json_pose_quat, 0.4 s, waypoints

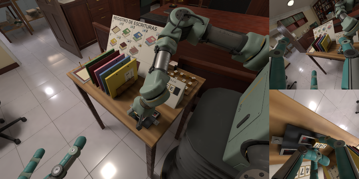R 434 90 881, 38 -6 -92, 91 -14 38, 35, tips 0 28 102, 21 12 146, -21 12 147. L 433 389 1175, 54 -84 -7, -84 -54 -3, 142, tips 0 82 147, 71 -41 147, -71 -41 147. Camera 211 345 1411, 46 -51 -73, -80 -60 -8
{"right": {"position": [0.434, 0.090, 0.881], "rotation": [0.149, 0.743, 0.640, 0.127], "gripper": 0.035, "thumb": [0.000, 0.028, 0.102], "index": [0.021, 0.012, 0.146], "middle": [-0.021, 0.012, 0.147]}, "left": {"position": [0.433, 0.389, 1.175], "rotation": [0.315, 0.637, -0.360, 0.604], "gripper": 0.142, "thumb": [0.000, 0.082, 0.147], "index": [0.071, -0.041, 0.147], "middle": [-0.071, -0.041, 0.147]}}

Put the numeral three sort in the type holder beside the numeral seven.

{"right": {"position": [0.429, -0.018, 0.970], "rotation": [0.097, 0.703, 0.687, 0.157], "thumb": [0.000, 0.028, 0.103], "index": [0.021, 0.011, 0.146], "middle": [-0.021, 0.012, 0.146]}, "left": {"position": [0.434, 0.389, 1.175]}}
